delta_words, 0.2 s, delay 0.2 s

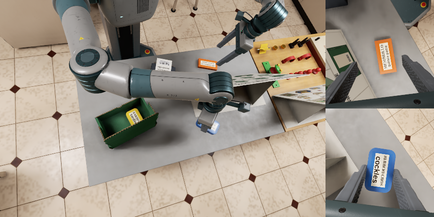R 269 616 137, 27 95 -15, -48 0 -87, 55. L 373 639 487, -26 96 4, 13 0 99, 95. Base. Camera 769, 13 95 29, 99 -14 0

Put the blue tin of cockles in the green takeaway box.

R left 105 up 45 away 79 cw 9 tipleft 1 close 10 L right 0 tipaway 0 B500500500
